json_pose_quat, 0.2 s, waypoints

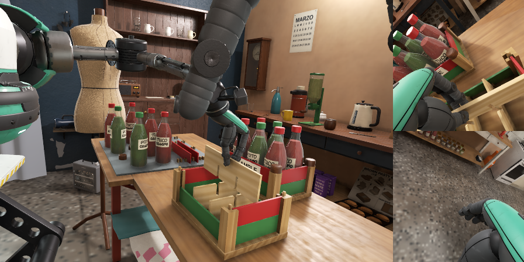R 355 -423 359, 0 1 -100, 94 -35 -1, 96, tips 15 -12 123, 21 106 124, 4 106 125, -13 107 122, -28 104 102. L 546 36 167, -6 3 -100, -95 -29 5, 2, tips 15 -38 125, 24 -53 126, 7 -55 126, -10 -43 56, -22 -41 51. Base. Camera 262 -520 368, 31 93 -21, 95 -31 6
{"right": {"position": [0.355, -0.423, 0.359], "rotation": [0.005, -0.822, -0.569, -0.001], "gripper": 0.096, "thumb": [0.015, -0.012, 0.123], "index": [0.021, 0.106, 0.124], "middle": [0.004, 0.106, 0.125], "ring": [-0.013, 0.107, 0.122], "little": [-0.028, 0.104, 0.102]}, "left": {"position": [0.546, 0.036, 0.167], "rotation": [0.007, 0.803, -0.595, -0.034], "gripper": 0.002, "thumb": [0.015, -0.038, 0.125], "index": [0.024, -0.053, 0.126], "middle": [0.007, -0.055, 0.126], "ring": [-0.010, -0.043, 0.056], "little": [-0.022, -0.041, 0.051]}, "base": [0.000, 0.000, 0.000]}

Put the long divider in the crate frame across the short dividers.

{"right": {"position": [0.354, -0.423, 0.359]}, "left": {"position": [0.546, 0.036, 0.162], "rotation": [0.011, 0.803, -0.595, -0.027], "gripper": 0.000, "thumb": [0.018, -0.050, 0.121], "index": [0.022, -0.044, 0.122], "middle": [0.006, -0.050, 0.123], "ring": [-0.011, -0.043, 0.056], "little": [-0.021, -0.041, 0.051]}}
